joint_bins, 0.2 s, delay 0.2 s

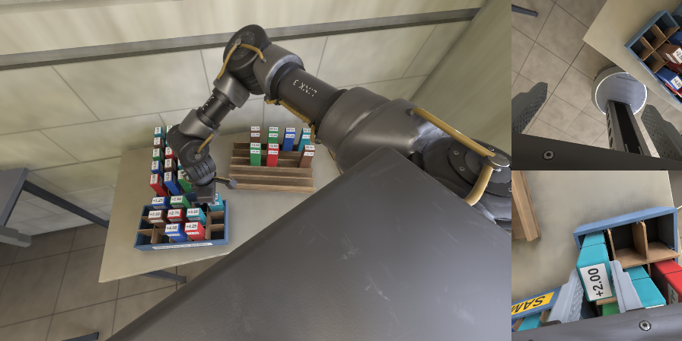R joints 88 6 -125 101 -56 -8 -55, 439 -83 974, 0 -1 -100, -86 52 -1, 31. L joints 127 48 -122 126 -74 17 164, 431 330 1237, 0 0 -100, 0 -100 0, 110. Torso joints 937. Base. Head -35 57. Camera 108 -39 1619, 44 -31 -84, -57 -82 0

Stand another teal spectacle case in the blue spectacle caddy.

128 128 128 128 128 128 128 108 128 128 128 128 128 128 128 255 128 128 128 128 128 128
